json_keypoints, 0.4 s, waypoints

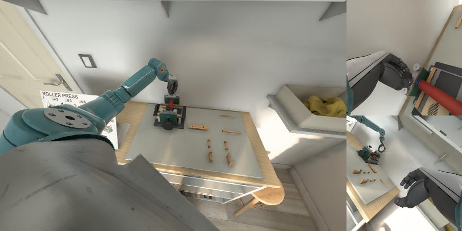R 450 -295 1164, 27 38 -88, 51 72 47, 40, tips 15 19 125, 24 74 126, 6 74 125. L 557 469 1061, -1 1 -100, -99 -13 0, 20, tips 17 -29 124, 25 -64 126, 5 -65 125. Base. Head 41 47. Camera 89 52 1504, 52 45 -73, 66 -76 0
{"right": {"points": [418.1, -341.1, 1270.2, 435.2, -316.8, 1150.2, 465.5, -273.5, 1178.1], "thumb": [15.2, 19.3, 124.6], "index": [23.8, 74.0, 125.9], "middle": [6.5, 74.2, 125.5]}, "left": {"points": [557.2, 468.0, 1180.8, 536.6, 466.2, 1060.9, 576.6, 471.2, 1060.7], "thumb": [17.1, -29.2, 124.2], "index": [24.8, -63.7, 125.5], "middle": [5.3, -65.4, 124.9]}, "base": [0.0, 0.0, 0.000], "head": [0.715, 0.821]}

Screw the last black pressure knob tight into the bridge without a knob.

{"right": {"points": [418.3, -341.5, 1269.8, 435.2, -317.4, 1149.7, 465.7, -274.0, 1177.7], "thumb": [15.3, 19.4, 124.6], "index": [23.8, 73.8, 125.9], "middle": [6.4, 73.9, 125.5]}, "left": {"points": [557.2, 470.9, 1180.6, 546.9, 478.8, 1060.7, 567.2, 463.6, 1060.6], "thumb": [17.1, -46.1, 118.4], "index": [22.0, -54.4, 122.7], "middle": [6.2, -57.9, 122.0]}, "base": [0.0, -0.2, 0.000], "head": [0.712, 0.821]}
